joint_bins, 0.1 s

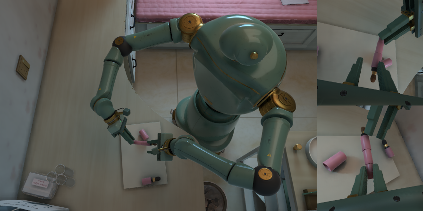R joints 90 35 -83 76 -71 70 -144, 598 -68 854, -8 79 -60, 56 54 64, 13. L joints 122 30 -120 112 -122 34 53, 554 14 870, 38 -54 -75, -65 -73 20, 31. Torso joints 198. Base. Camera 704 218 1938, -26 -29 -92, -76 64 2

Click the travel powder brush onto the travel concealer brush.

129 129 128 130 127 125 136 0 129 134 124 129 116 130 133 104 128 128 128 128
